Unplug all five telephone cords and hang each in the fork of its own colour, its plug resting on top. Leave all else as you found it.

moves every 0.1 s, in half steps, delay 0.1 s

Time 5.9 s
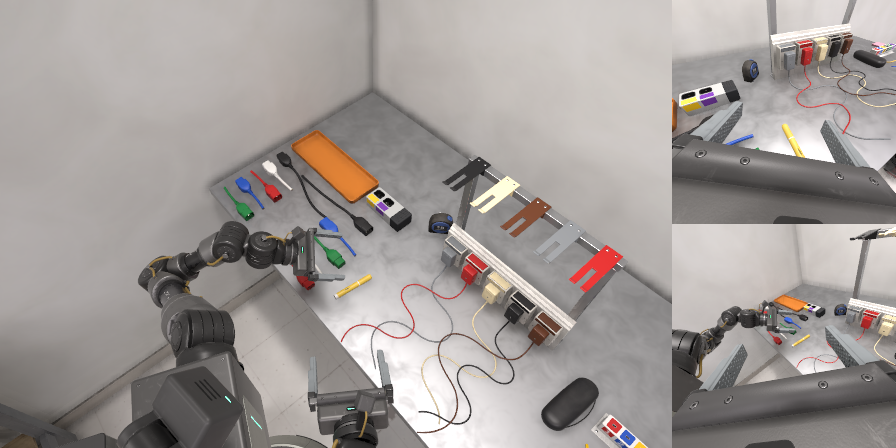C554 R489706324491529595600502509110e544683218 L484765414592538511504519402110e364765401

hold
R500496500 L500496500
R500486500e500486500 L500484500e500486500
R500470500e500470500 L500470500e500470500
R499456498e500456500 L499456498e500456500
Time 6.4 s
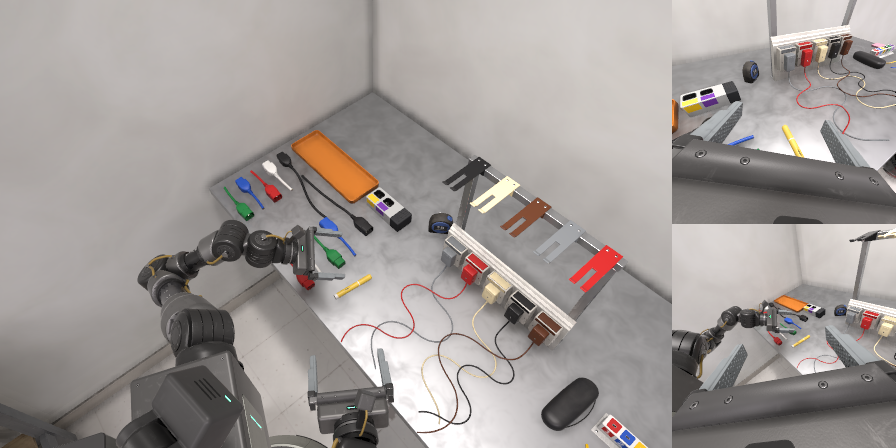C554 R489704324491529595600502509110e544682218 L484763414592538511504519402110e364764401

R499448498e497448497 L499448498e500448506
R499448498e497450497 L500448500e501448507
R500454500e499456498 L500454500e501456504
R500460500e500462500 L500460500e502462499
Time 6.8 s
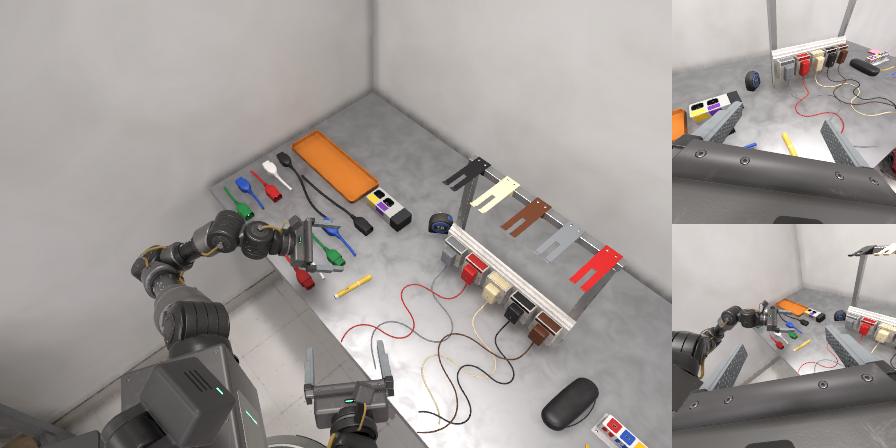C554 R489694324491529595600502509110e544672218 L484753414592538511504519402110e364754402

R500460500e500460500 L502460499e502462499
R500460500e500460500 L500460500e500460500
R500462500e500462500 L500460500e499460498
R500460500e500462500 L500460500e499460498
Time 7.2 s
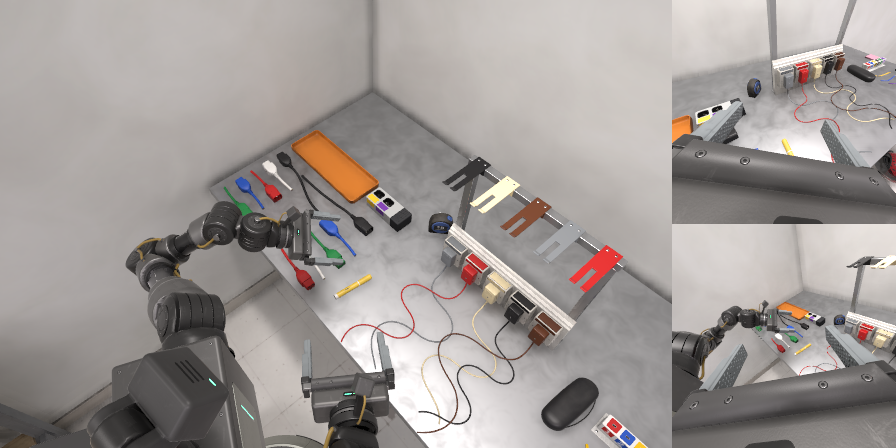C554 R489685324491529595600502509110e544663218 L484744414592538511504519402110e365745402

R500458500e500460500 L500460500e500460497
R502458499e500458500 L500458500e500458500
R500460500e501460502 L500460500e500460497
R500468500e504466505 L500468500e501466492
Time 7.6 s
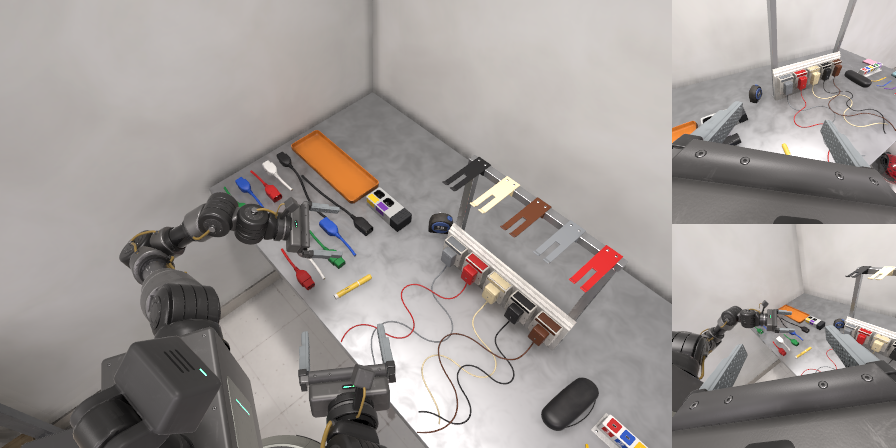C554 R489677324491529595600502509110e544655218 L484736414592538511504519402110e364737402

R500482500e504480505 L500482500e499482490
hold
hold
hold
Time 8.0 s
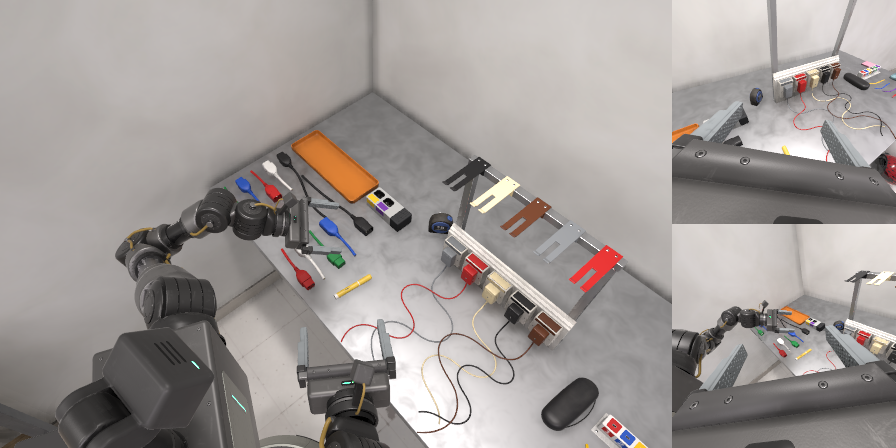C554 R489674324491529595600502509110e544650219 L484733414592538511504519402110e364732400

hold
hold
B500500504
B500500514
B500500528
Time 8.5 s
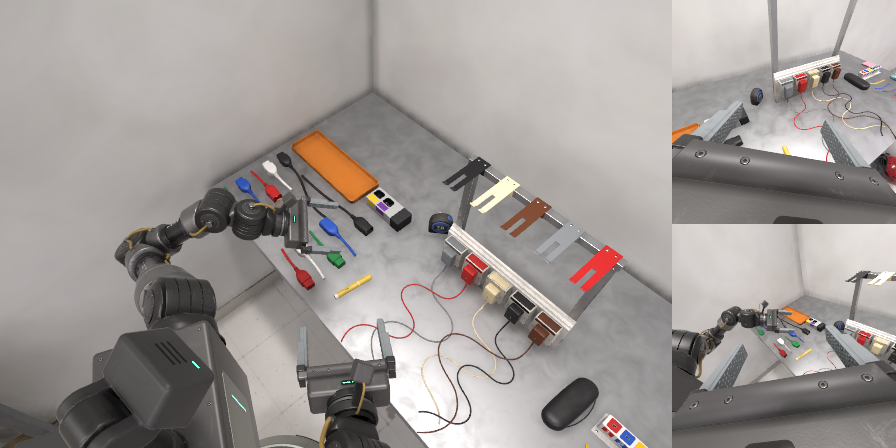C554 R489673324490529595600502510110e544650219 L483733415592538512505519402110e364732400

L497500500 B500500541
R497500503 L496500501 B500500552
L496500501 B500500562
B500500568
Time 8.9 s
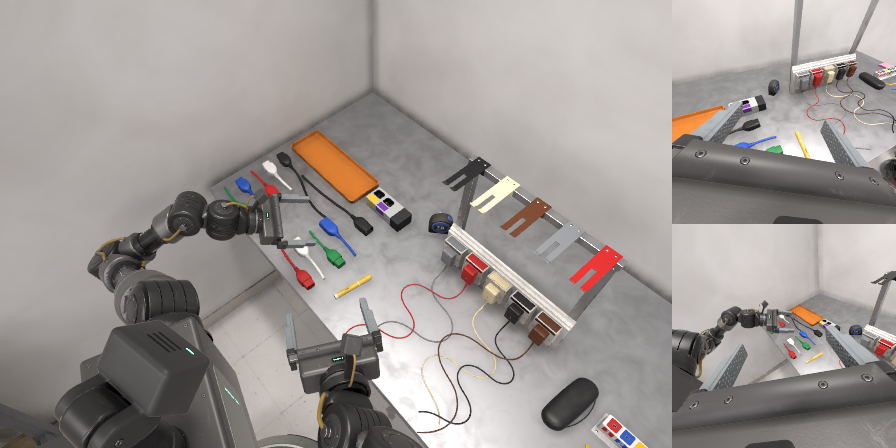C554 R481673333478529593597502523110e550650234 L463733422589538524518519403110e350732393

B500500574
R497500500 B500500575
L498500501 B500500574
B500500571
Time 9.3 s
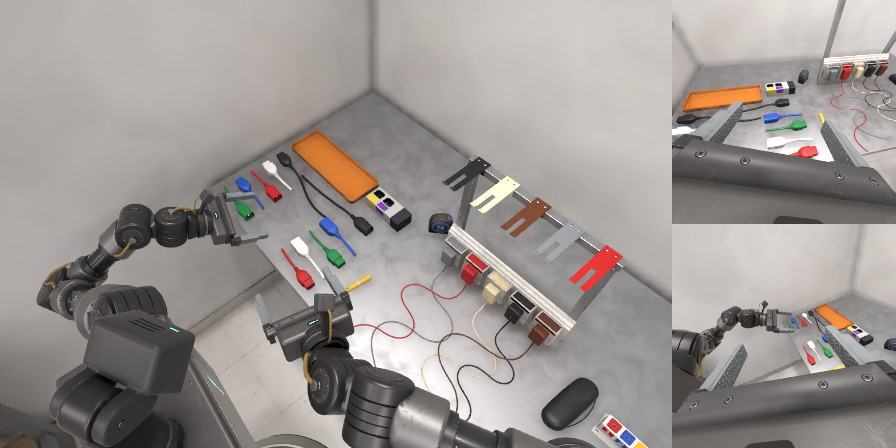C554 R466673345458529586590502544110e555650263 L429733428582538543539519410110e325732375

B500500564
B500500556
L503498497 B500500545
B500500533
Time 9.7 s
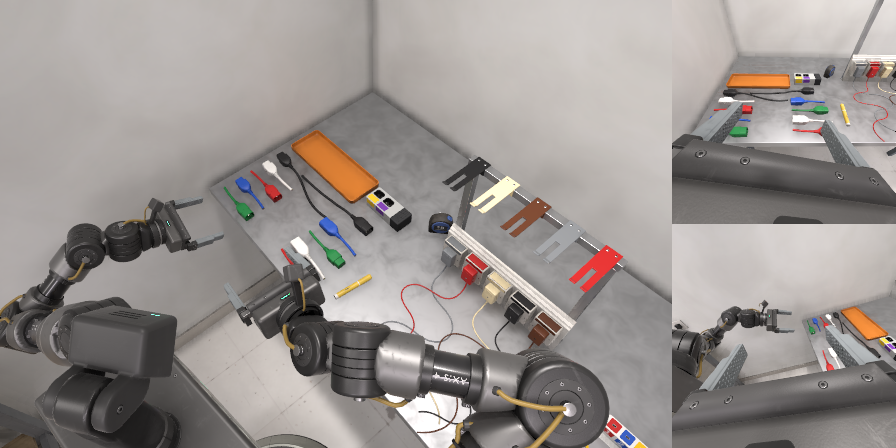C554 R451673353443529576580502560110e554650290 L400733427573538557555519418110e307732354

R504498499 B500500520
L503500500
R504500499 L506500500
hold
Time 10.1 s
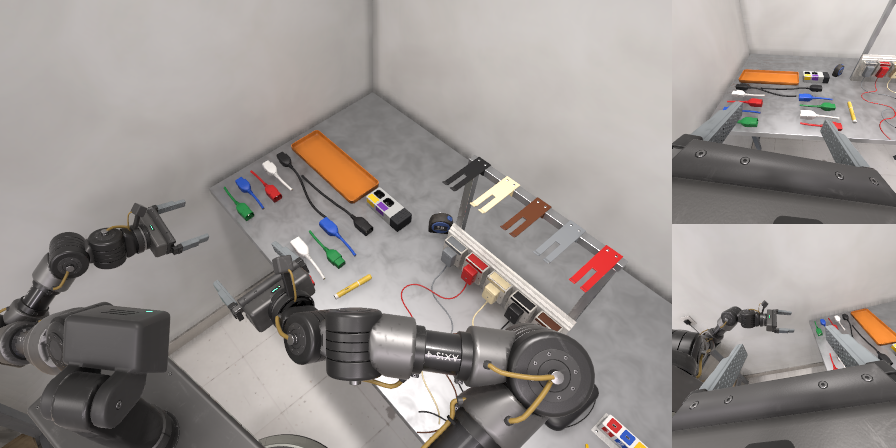C554 R447673354439529573577502564110e553650298 L392733426570538561559519421110e301732347

L502498499
hold
hold
L500500500
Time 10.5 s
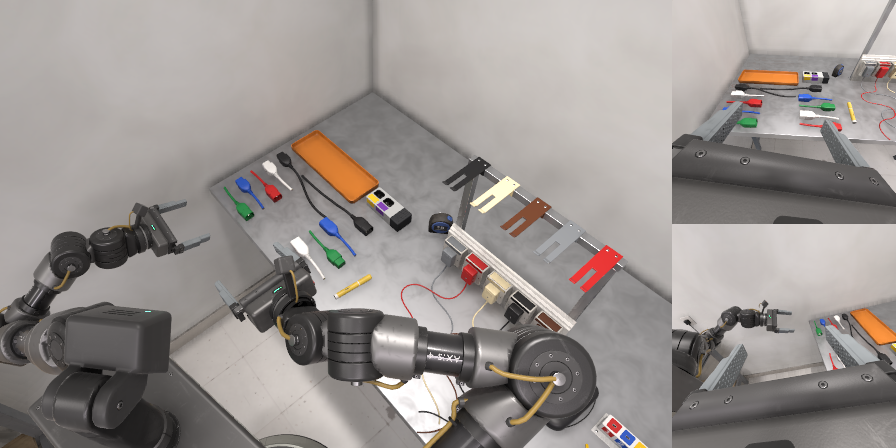C554 R448673354439529574577502563110e553651298 L393733426570538561559519421110e302732347

hold
hold
hold
R515512506497506500460
R533528514496516501460
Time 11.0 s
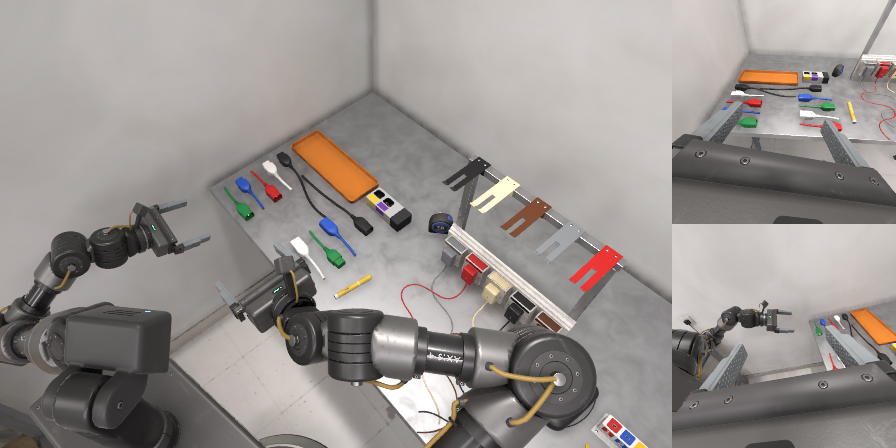C554 R448674354439529574578502563110e553651298 L393733426570538561559519421110e302732347

R554544520493524501460
R566554526492530499460e506476479
R578562531490534501473e499450467
R584566531490538501500e492454478
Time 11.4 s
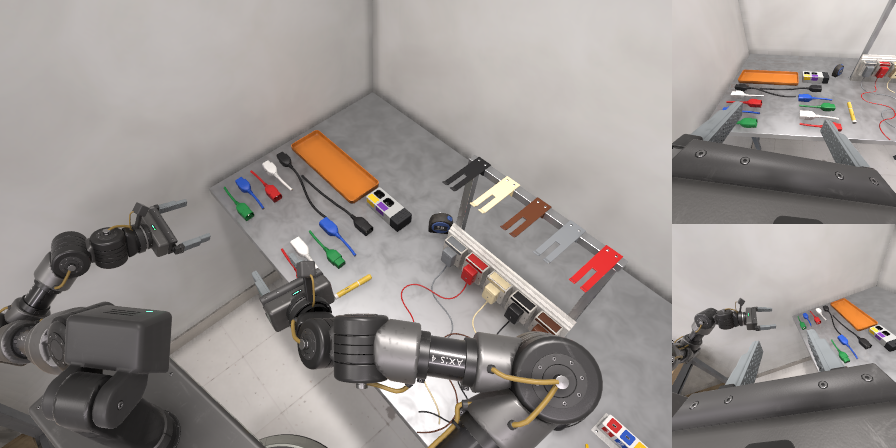C554 R459683359453533582587506548056e554650296 L393733426570538561559519421110e302732347

R585568530490538501500
R584568531489538499500
R585568533489538499500
R584568531489538499500
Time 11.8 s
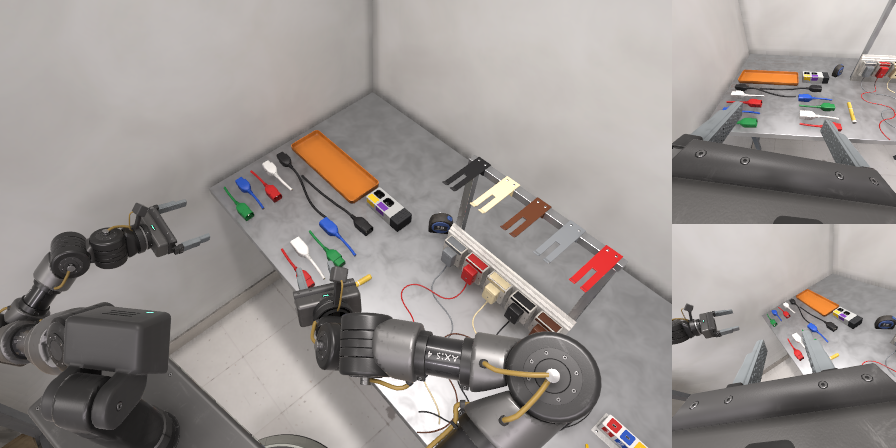C554 R477697365475539589597509523050e553646294 L393733426570538561559519421110e302732347

R584570529489540499500
R586568527489540499500
R584568529489538499500e469494534
R584568529488538502500
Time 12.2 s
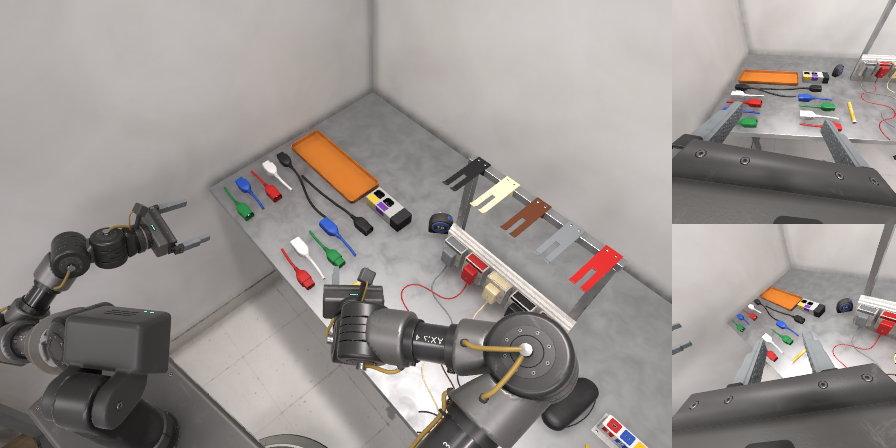C554 R494711371500546589599510495050e549646299 L393733426570538561559519421110e302732347

R586568527488540502500
R584568526489538499500
R583568527489538499500
R582570526489538499500
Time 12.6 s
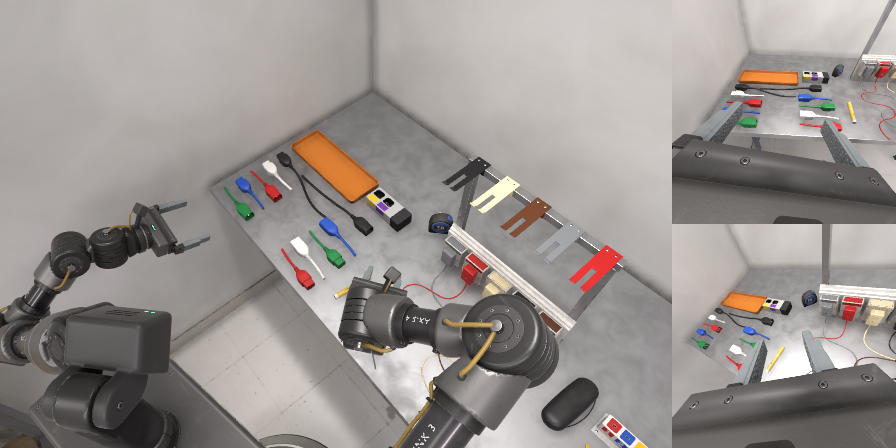C554 R511726377522553582595509469050e545648306 L393733426570538561559519421110e302732348

R583570524487540500500
R582570523487540500500e480540535
R580568524490538501500e483546533
R579566522490538501500e483546530
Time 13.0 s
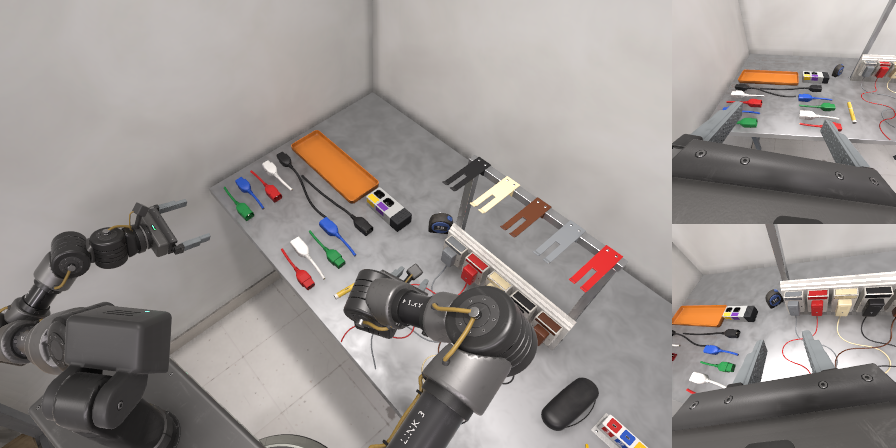C554 R529740382543559568582505443050e541657313 L393733426570538561559519421110e302732348

R574562519490534501500
R561556517490530501500
R547544513493524501500
R531528508496516501500
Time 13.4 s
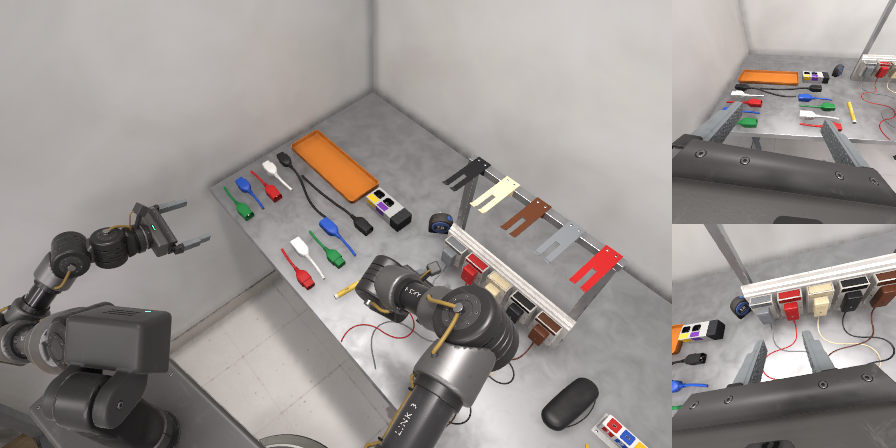C554 R543752386557563552567501426050e539666318 L393733426570538561559519421110e302732347

R515514503497508500500
R503506500
hold
hold
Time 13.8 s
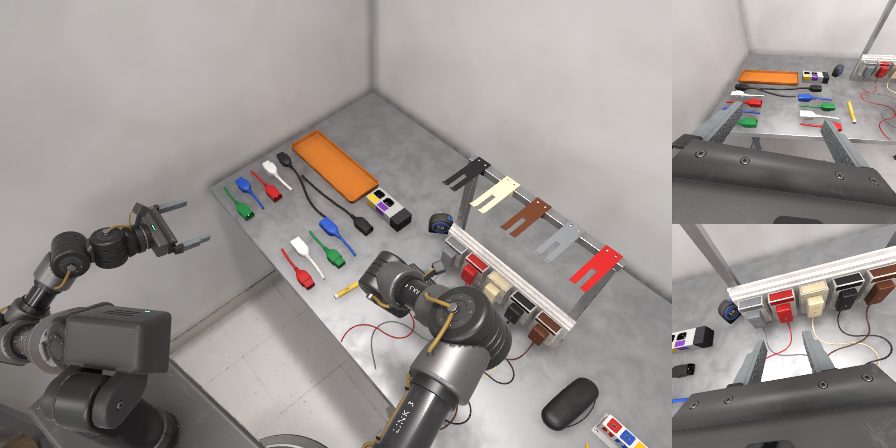C554 R546755387560564548563500422050e537670320 L393733426570538561559519421110e302732347

hold
R513514510
R529530522
R547548534e515550496
R558560540501502502500e515564493
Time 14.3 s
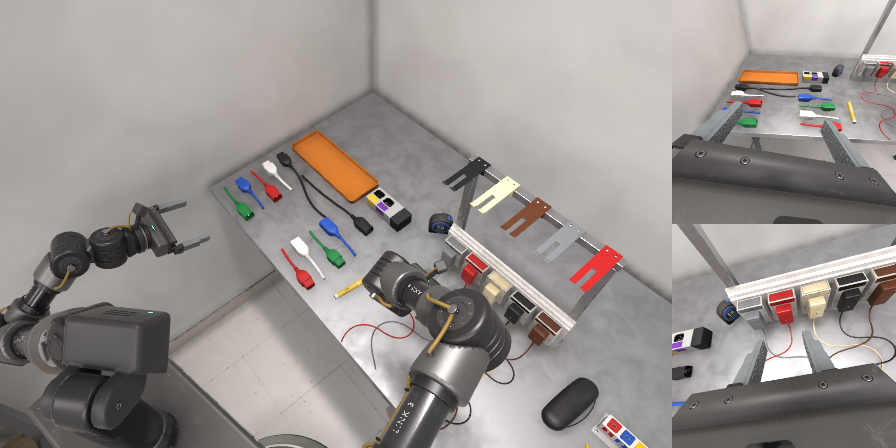C554 R549758389560564548563500422050e538673320 L393733426570538561559519421110e302732347

R566568544e510570497
R564566545e505574496
R552554540e499564498
R540542529
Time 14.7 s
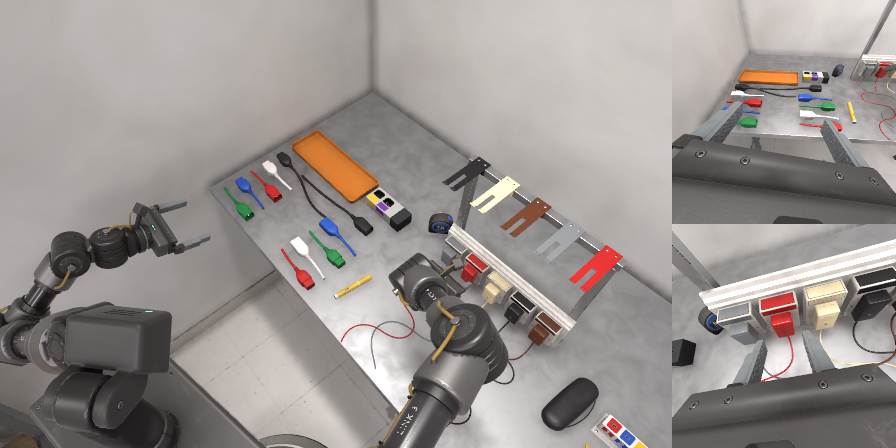C554 R561770398560564547562500422050e539686320 L393733426570538561559519421110e302732347

R529530522
R523522518
R513514510e497522497
hold
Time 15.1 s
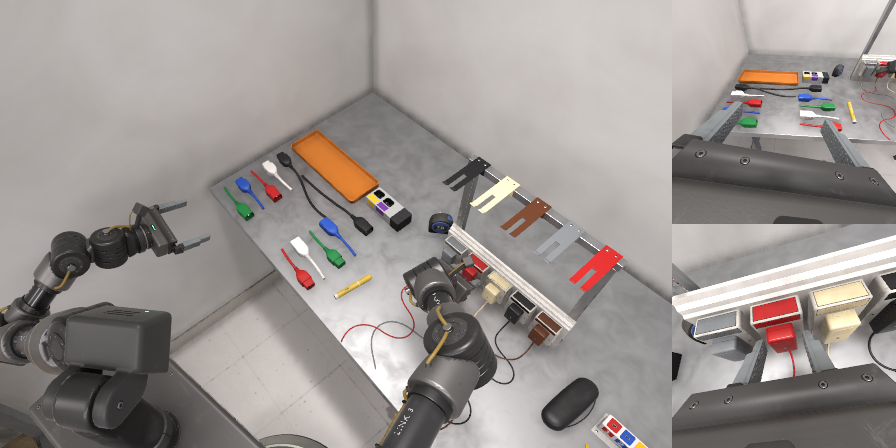C554 R568778403560564548562500422050e537695321 L393733426570538561559519421110e302732348

hold
hold
hold
R498498501500500500460
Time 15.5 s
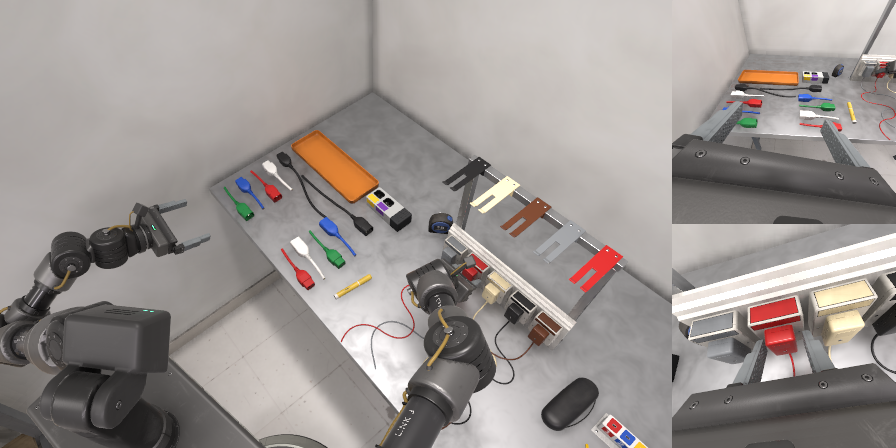C554 R569778404560564548562500422050e537696320 L393733426570538561559519421110e302732347

R500500500500500500460
R500500500500500500460
R500500500500500500460
R502500499500500500490
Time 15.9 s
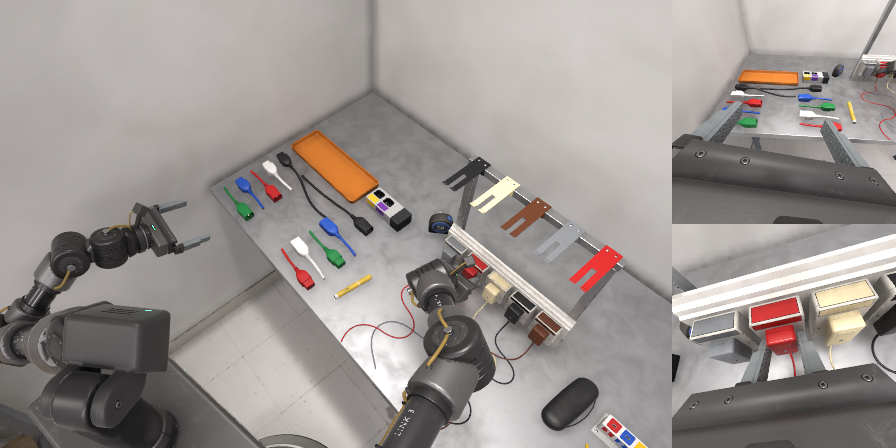C554 R568778404560564548562500422035e537696320 L393733426570538561559519421110e302732347

R502500499500500500490
R494500492500500500490
R479500481
R459498467
R444496455
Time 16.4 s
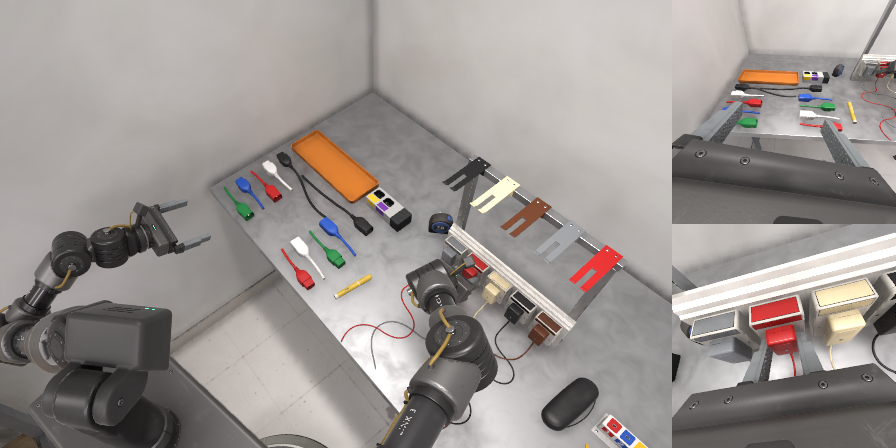C554 R568778403560563549562501422034e538696319 L393733426570538561559519421110e302732347

R440480451
R444456455
R450434456e513450494
R456418454
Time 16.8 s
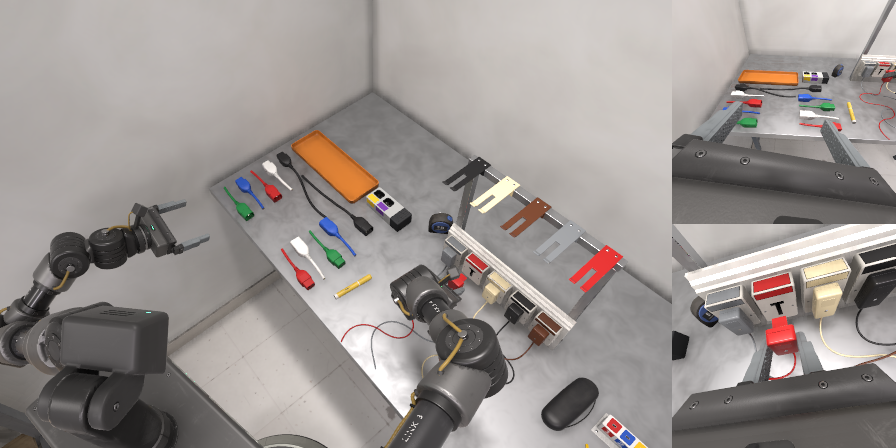C554 R556774394560564548562501422034e542692317 L393733426570538561559519421110e302732347

R472406448497500500500
R493402445e520422480
R516402445e517392473
R536408446e519392463
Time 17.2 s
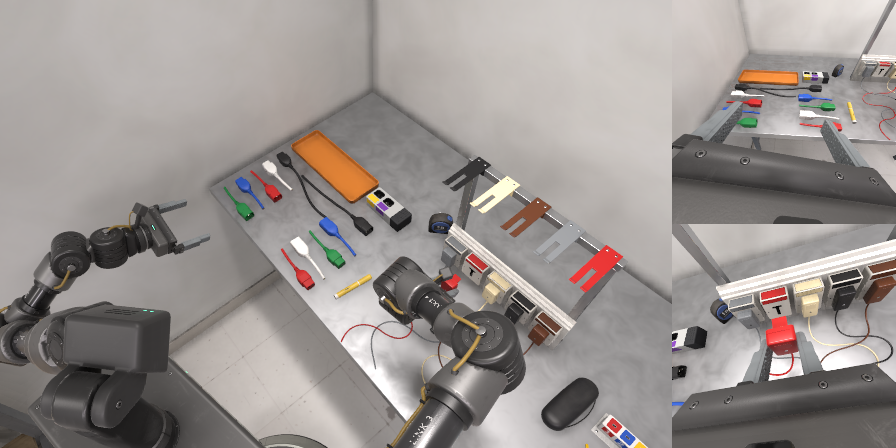C554 R550756384559564548563500422034e546678314 L393733426570538561559519421110e302732347

R546412449e529410447
R550412448e537424432
R552412446e530420427
R552412446e524416423
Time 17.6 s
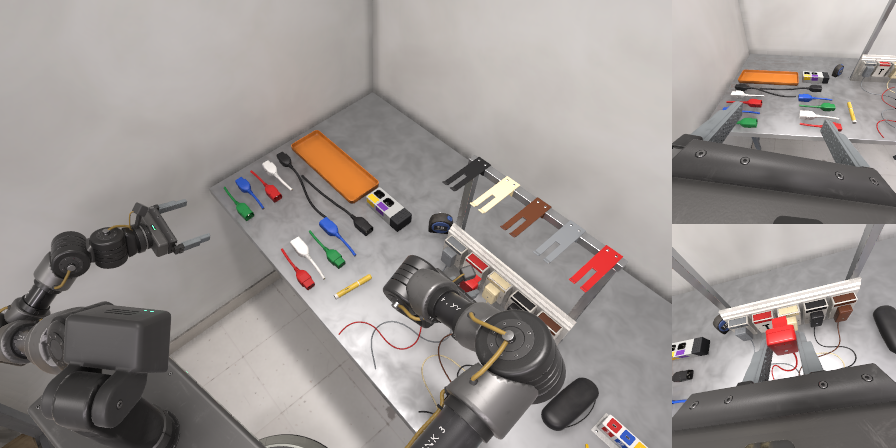C554 R558738373560564548563500422034e552659303 L393733426570538561559519421110e302732347

R550414448e523428418
R548414449e524444414
R548414449e523454410
R548414449e519460408
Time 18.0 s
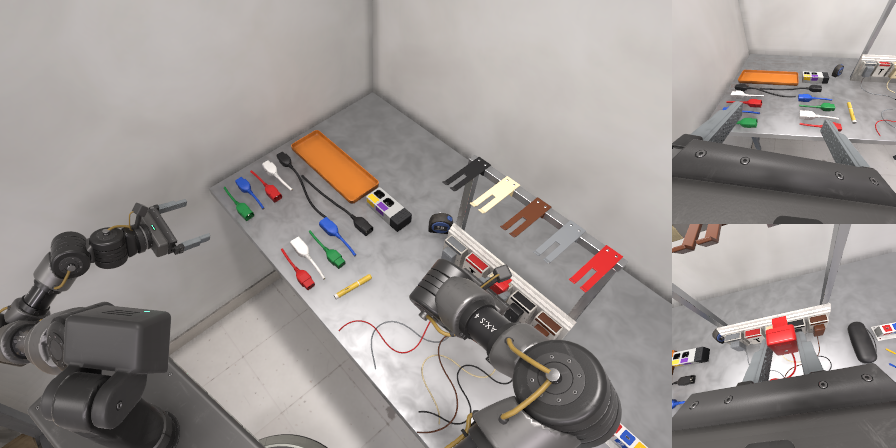C554 R569720362560564548563500422034e557644286 L393733426570538561559519421110e302732347

R551414449e517464408
R550414450
R545418451
R541426455
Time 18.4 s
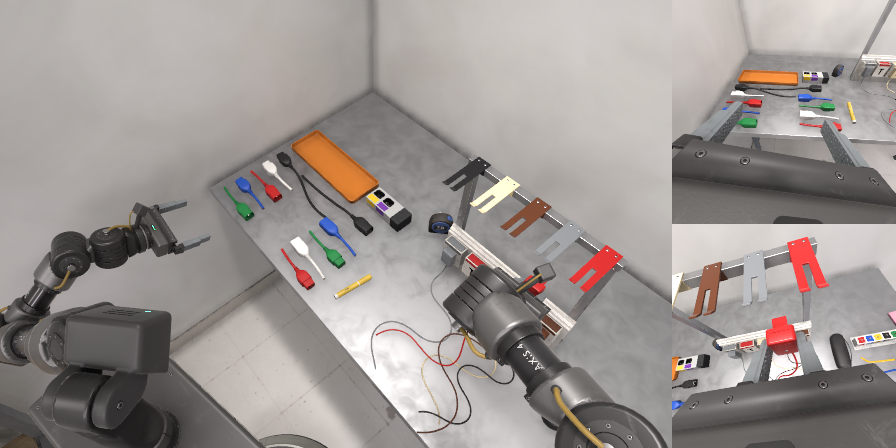C554 R579702352559565548563500422034e561636267 L393733426570538561559519421110e302732347

R534440466
R526458475
R516476484
hold
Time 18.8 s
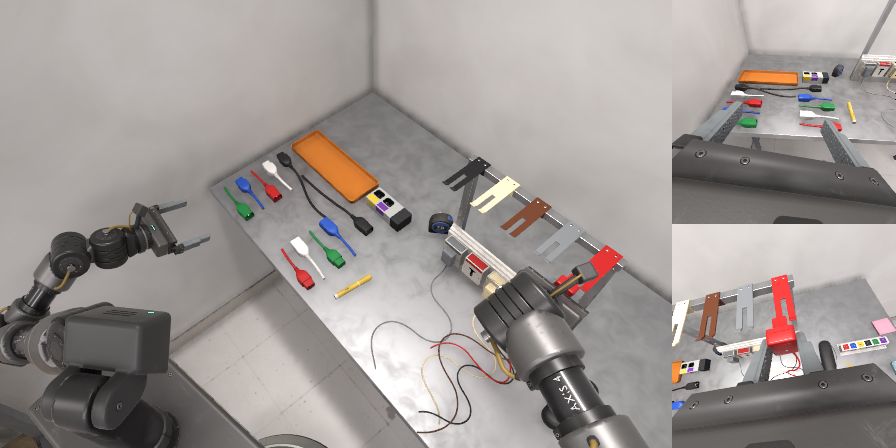C554 R586690344559565548563500422034e562634255 L393733426570538561559519421110e302732347

hold
hold
hold
R500498500
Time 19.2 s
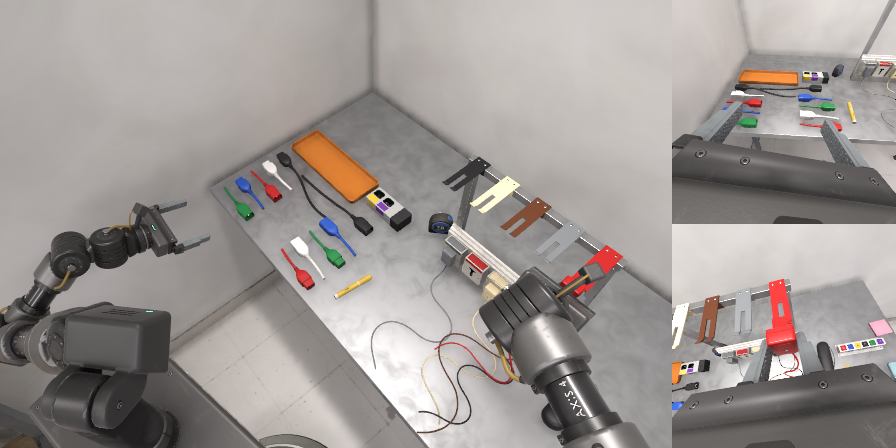C554 R587688344560565548563500422034e562634253 L393733426570538561559519421110e302732347

hold
hold
R500500500
hold
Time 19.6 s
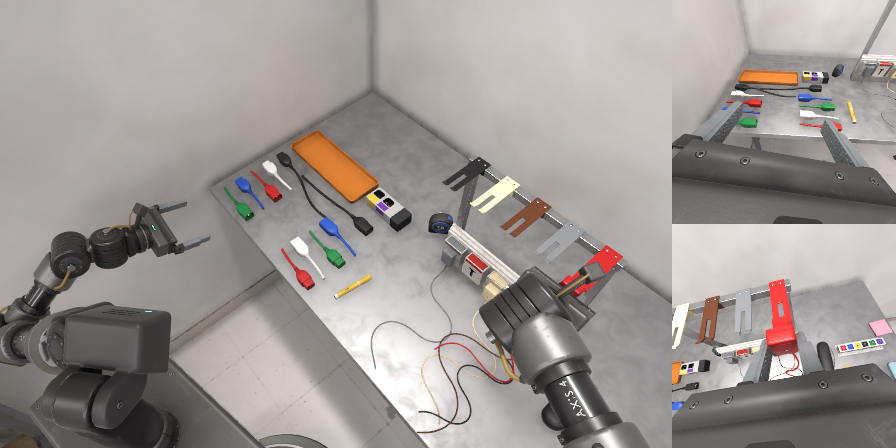C554 R587688344560565548563500422034e562634253 L393733426570538561559519421110e302732347

hold
R515500511
R531500524
R541502533e501508520
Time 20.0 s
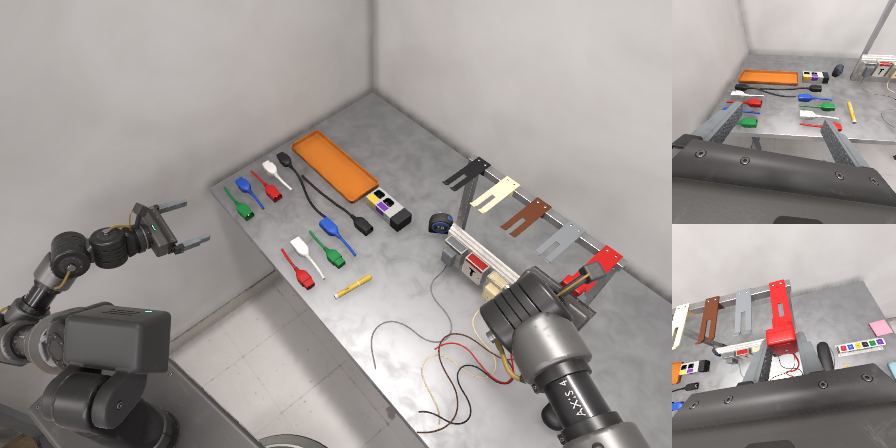C554 R588688344560565548563500422034e562634254 L393733426570538561559519421110e302732347

R542502535502500499500e500506521
R541500533
R537498529
R536502527
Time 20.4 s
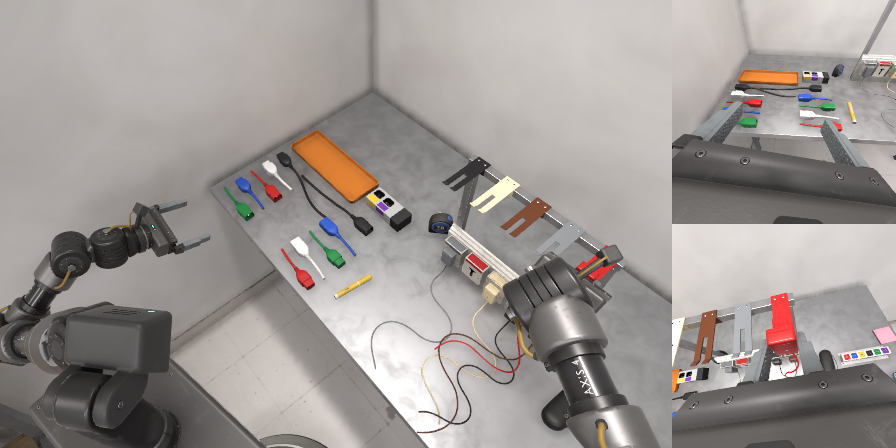C554 R596689351560565548563500422034e562636258 L393733426570538561559519421110e302732347

R535506526
R523512518
R509516508
R501510502
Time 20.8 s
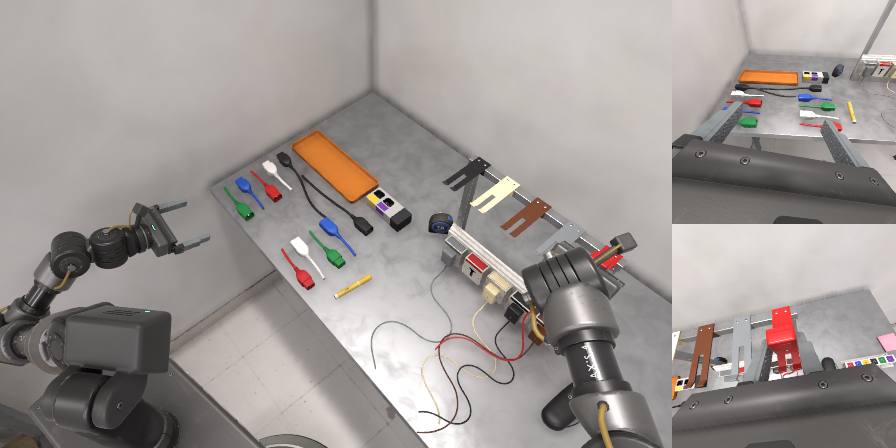C554 R603690357560564548563500422034e563638263 L393733426570538561559519421110e302732347

hold
hold
R500502500
hold
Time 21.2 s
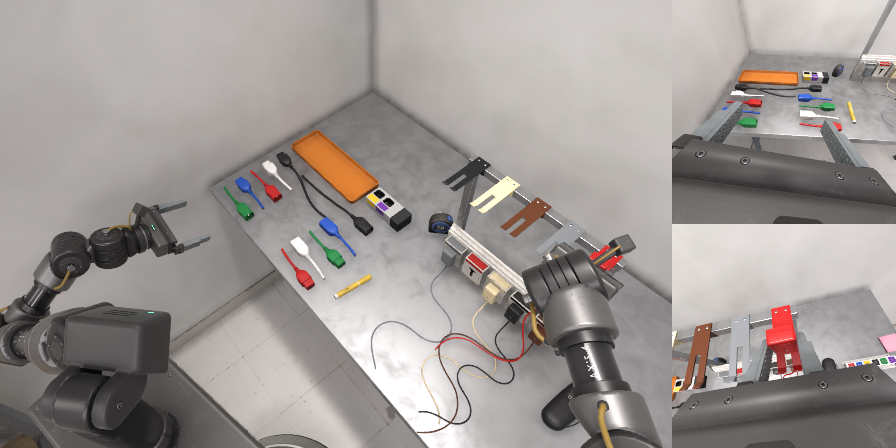C554 R603691357560564548563500422034e563639263 L393733426570538561559519421110e302732347

hold
hold
hold
hold
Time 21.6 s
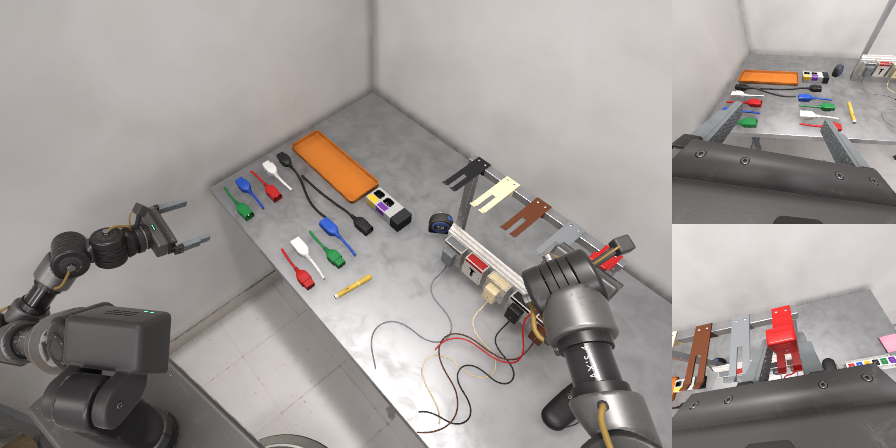C554 R603691357560564548563500422034e563639263 L393733426570538561559519421110e302732347

R500502500498500501516
hold
hold
hold
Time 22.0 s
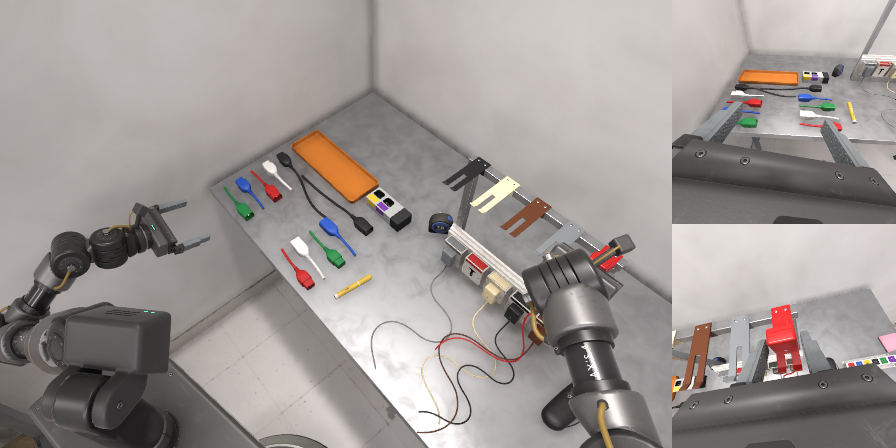C554 R603691357560564548563500422050e563639263 L393733426570538561559519421110e302732347

R497498497
R481498484
R463496471
R444496455
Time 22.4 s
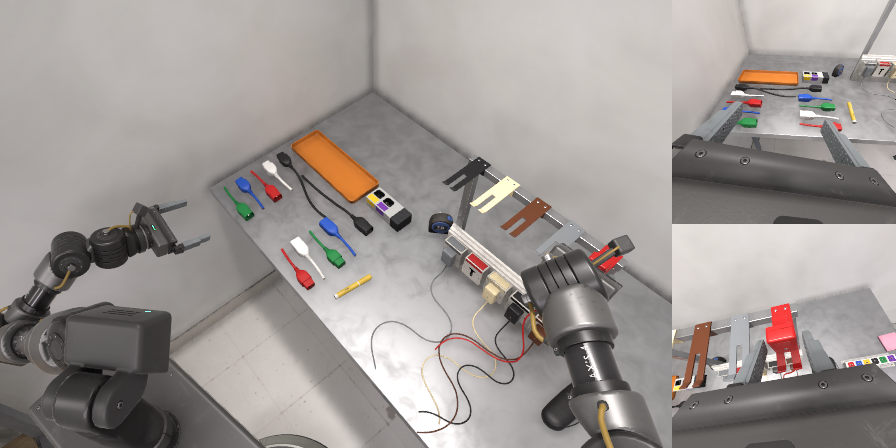C554 R602692356560565548563500422050e563639262 L393733426570538561559519421110e302732347

R433500449e494480465
R428522451e495484478
R431546464
R445578491
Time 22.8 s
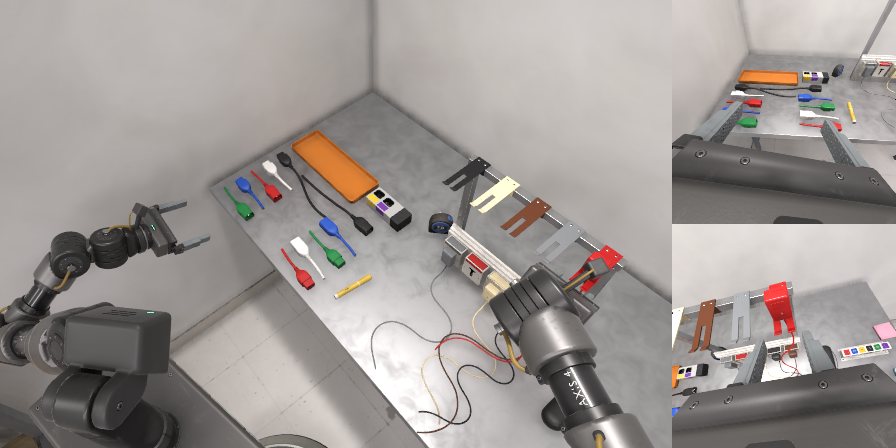C554 R589692346560564548563500422050e563636256 L393733426570538561559519421110e302732347

R463602515
R475612526
R476614528e505548569
R475610526
